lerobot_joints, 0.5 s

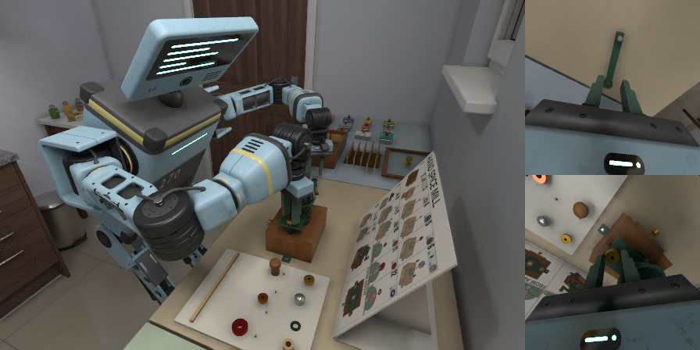R joints 119 22 -78 94 92 -100 -163, 510 -64 129, 0 4 -100, -82 57 3, 30. L joints 134 62 -108 112 95 -83 -21, 473 320 59, 0 0 -100, -94 -34 0, 30. Torso joints 373. Base. Camera 704 -645 577, -37 80 -48, 91 41 -3
{"right_j1.pos": 119.5, "right_j2.pos": 22.0, "right_j3.pos": -77.7, "right_j4.pos": 93.9, "right_j5.pos": 91.9, "right_j6.pos": -100.1, "right_j7.pos": -163.0, "right_grip.pos": 28, "left_j1.pos": 134.1, "left_j2.pos": 61.7, "left_j3.pos": -107.6, "left_j4.pos": 112.1, "left_j5.pos": 94.6, "left_j6.pos": -83.0, "left_j7.pos": -21.0, "left_grip.pos": 28, "t1.pos": 373.5, "forward.pos": 0.0, "left.pos": 0.0, "turn_left.pos": 0.0}

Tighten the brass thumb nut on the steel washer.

{"right_j1.pos": 119.1, "right_j2.pos": 22.0, "right_j3.pos": -77.9, "right_j4.pos": 94.2, "right_j5.pos": 91.3, "right_j6.pos": -99.8, "right_j7.pos": -160.4, "right_grip.pos": 13, "left_j1.pos": 134.0, "left_j2.pos": 61.6, "left_j3.pos": -107.7, "left_j4.pos": 112.1, "left_j5.pos": 94.6, "left_j6.pos": -82.9, "left_j7.pos": -21.1, "left_grip.pos": 28, "t1.pos": 373.7, "forward.pos": 0.0, "left.pos": 0.0, "turn_left.pos": 0.0}
